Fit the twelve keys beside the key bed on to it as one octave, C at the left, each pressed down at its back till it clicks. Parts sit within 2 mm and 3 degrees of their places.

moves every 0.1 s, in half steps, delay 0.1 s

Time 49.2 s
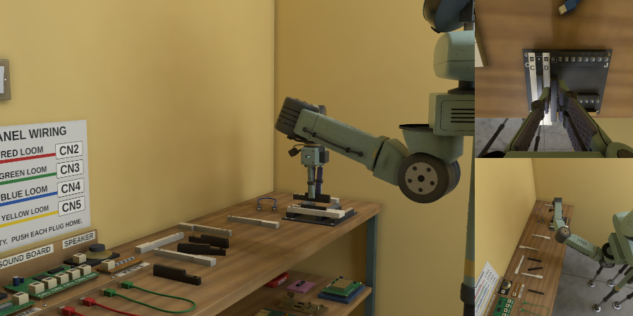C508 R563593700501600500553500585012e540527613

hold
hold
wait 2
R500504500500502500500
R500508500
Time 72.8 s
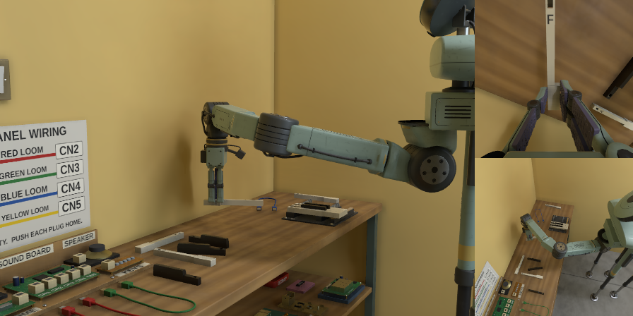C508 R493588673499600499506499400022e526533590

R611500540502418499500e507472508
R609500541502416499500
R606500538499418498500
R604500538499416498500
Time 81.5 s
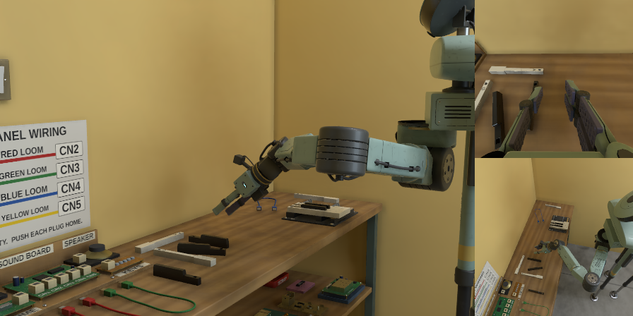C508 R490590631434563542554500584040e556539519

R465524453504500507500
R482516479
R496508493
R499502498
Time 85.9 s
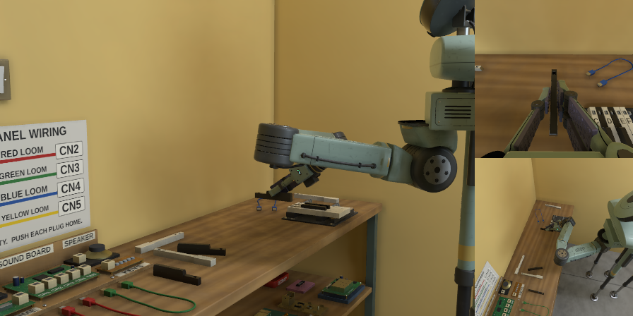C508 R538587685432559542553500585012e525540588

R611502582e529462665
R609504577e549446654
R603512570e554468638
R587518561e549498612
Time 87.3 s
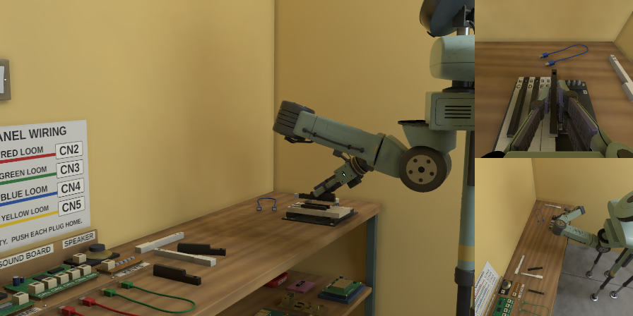C508 R570593708432559543553500585012e540530634

R498508501
R500512500500498500500
R500514500
R500516500
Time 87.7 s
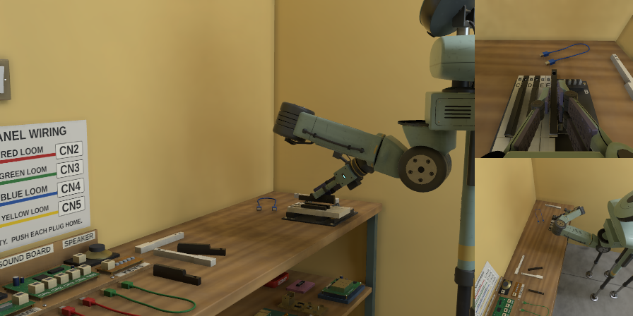C508 R570595708431559542552500586012e540531635

R500516500
R500514500
R500510500
R498508501
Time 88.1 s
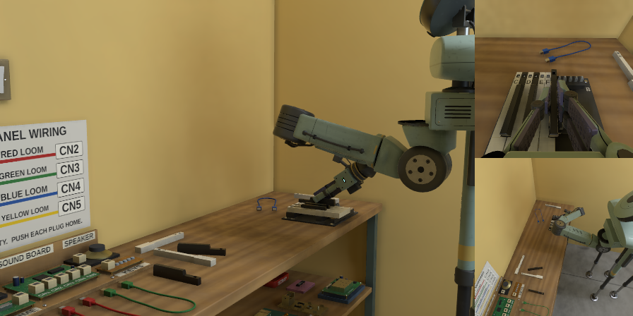C508 R570598708431559542552500586012e541533636

R498508501
hold
hold
hold
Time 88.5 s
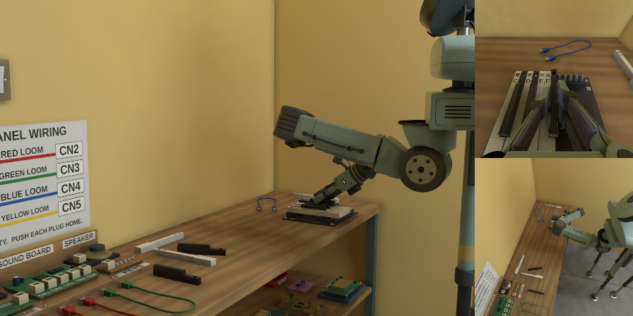C508 R570599708431559542552500585012e540533636

hold
R500502500500500500514
R500502500500500500506
hold
hold
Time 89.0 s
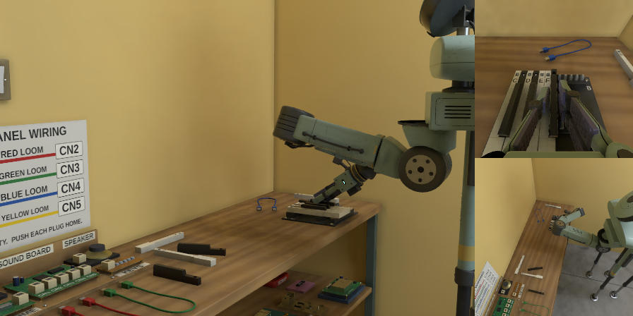C508 R570599708431559542552500585018e540533636

R500494500
R501484502
R497470503
R491458503
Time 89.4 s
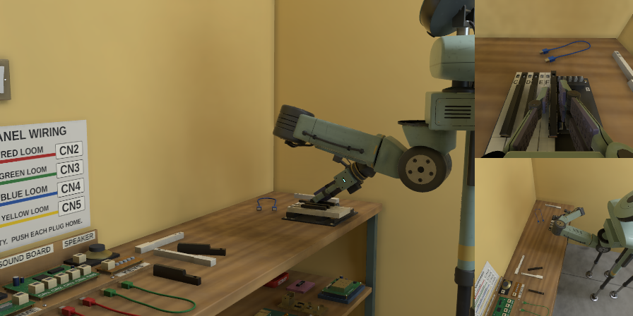C508 R569596709431559542552500585018e540532635

R471466508
R446494514
R436510518500502500500
R452514514
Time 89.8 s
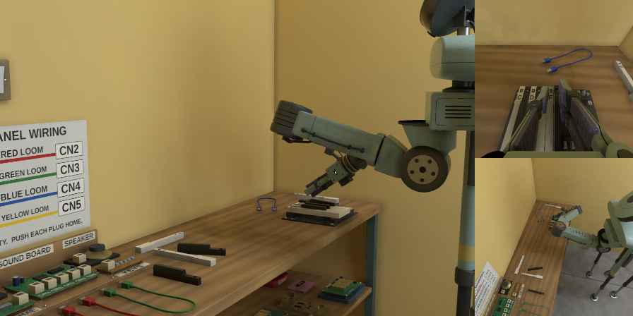C508 R560593711431559542552500585018e537530628

R473512507
R488512502
R498512501
R500514500
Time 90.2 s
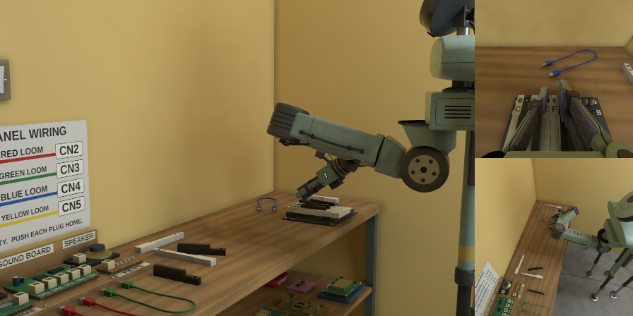C508 R556595712431559542553500585018e536531627

R500516500
R502518499
R502518499
R502516499
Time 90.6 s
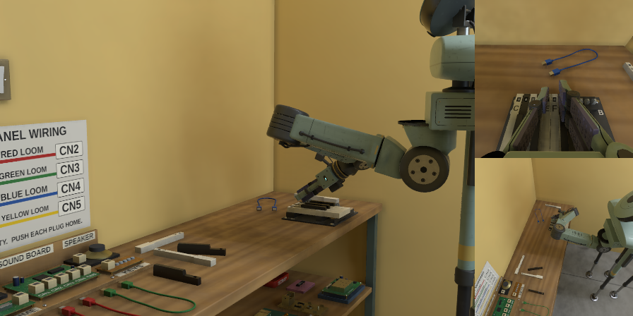C508 R556597712431558543553500585017e536532627

R502518499
hold
hold
hold
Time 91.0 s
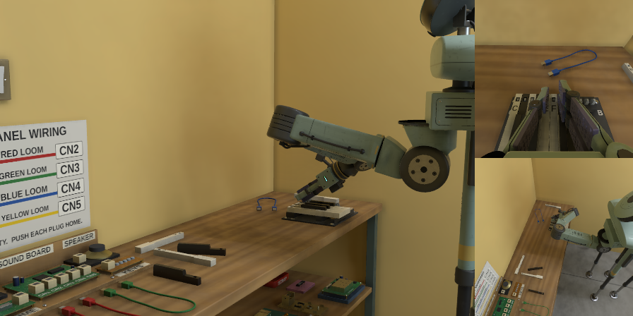C508 R556597712431558543553499585017e536533627

R501508497
R501496497495500498522e501486496
R499472496
R496450493
R480456477
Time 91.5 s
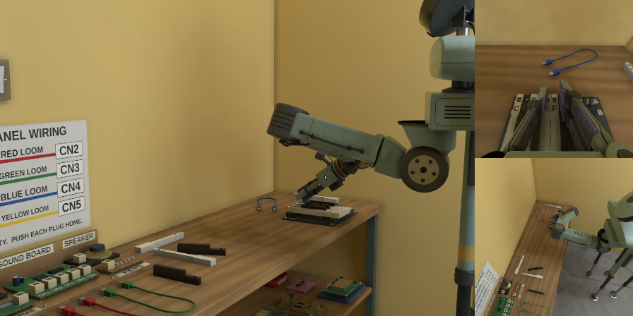C508 R556593712431559542553500585027e536529625

R460476459
R438492437
R421496419
R414500411e466512366
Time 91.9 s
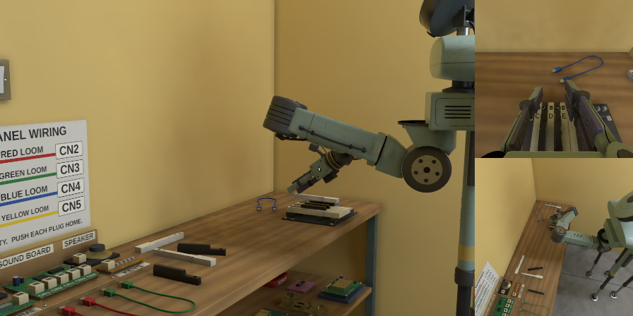C508 R546588701432559542553500585040e530525606

R413500407e473524355
R412500403e492512348
R414500403500498500500e510498351
R414500398e524496350
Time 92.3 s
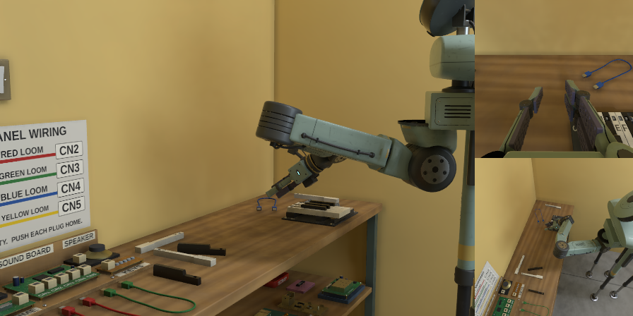C508 R527588681432560542553500585040e528528574

R421500398e537498356
R426502394e550498358
R429500391e565498363
R434500389e576498377
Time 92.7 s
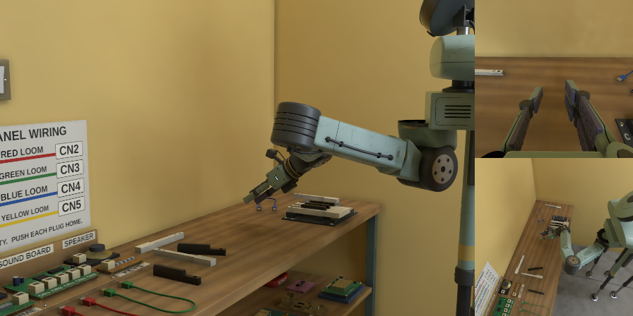C508 R511588659431560542552500585040e539527544

R438500388e584496389
R441500383e591508390
R446500381e595526400
R450500380e600516410
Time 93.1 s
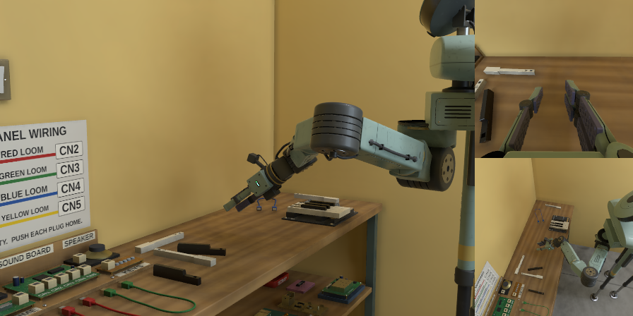C508 R498588634431560542552500585040e558529520

R455500380e599496432
R458502379e597476450
R460506378500498500500e589494457
R462512384e574496468
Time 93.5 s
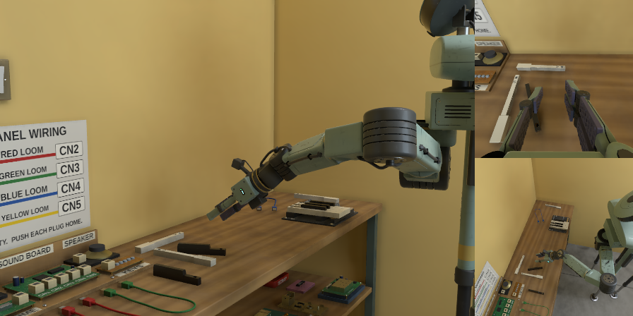C508 R488588608431559542552500585040e579527508

R465520392e559488480
R474522418e535484492
R484522446e518488498
R490516472e504496501
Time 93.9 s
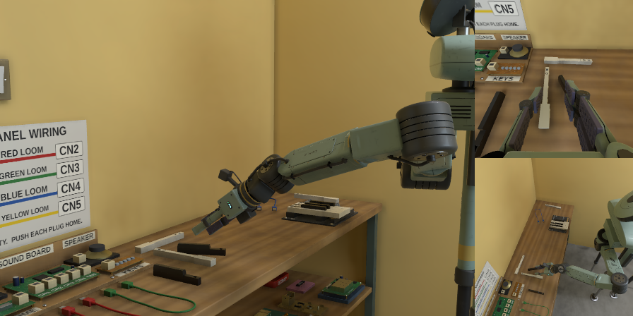C508 R482592588431559542552500586040e588525506

R496510489e501502497
Re499504498
Re500502500
Re500500500
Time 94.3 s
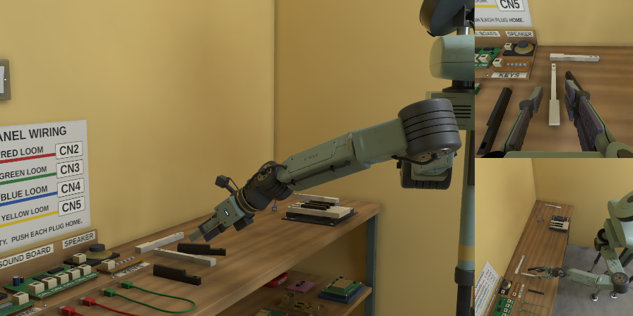C508 R481594586431559541552500586040e588525505

Re500500500
R500500500501500502500e500500500
hold
hold
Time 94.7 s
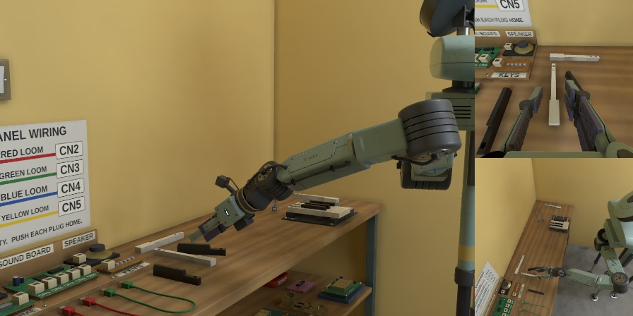C508 R481594586431559542552500586040e588525505

hold
R500508500
R500516500500500500492
R498530501
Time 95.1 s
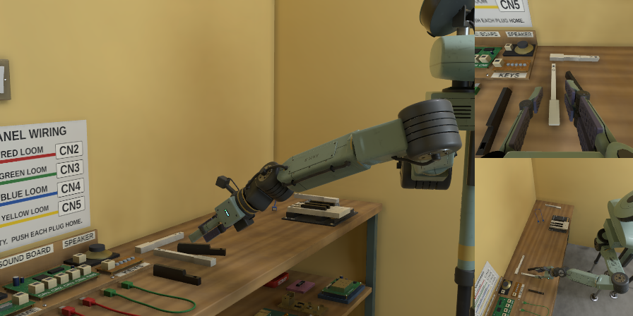C508 R481595586431559542552500586040e587527505

R499540503
R501542502
R500538500
R500524500
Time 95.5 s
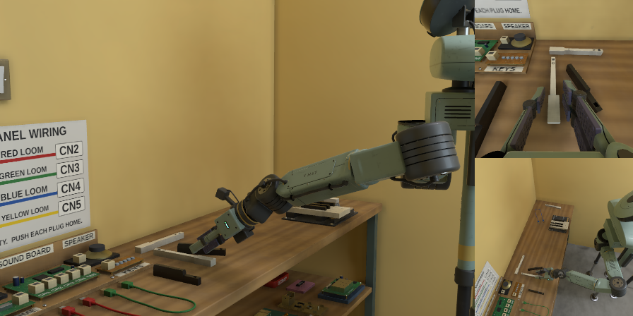C508 R481603586431559542552500586032e586538502

R500514500
hold
hold
R500500500500500500468
